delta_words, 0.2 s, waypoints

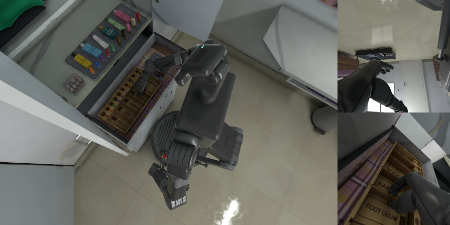R -97 1228 528, -1 100 0, -58 -1 -81, 13, tips 15 32 125, 24 59 126, 6 61 124, -10 42 56, -22 41 52. L 209 1269 -78, 93 -34 -11, -22 -80 56, 96, tips 15 12 123, 21 -106 124, 4 -106 125, -13 -107 122, -28 -104 102. Base. Camera 1815, 7 95 29, 100 -7 0

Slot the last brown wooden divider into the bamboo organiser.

R right 0 open 1t500500500i500501500m500500500r500499504l501499503 L right 0
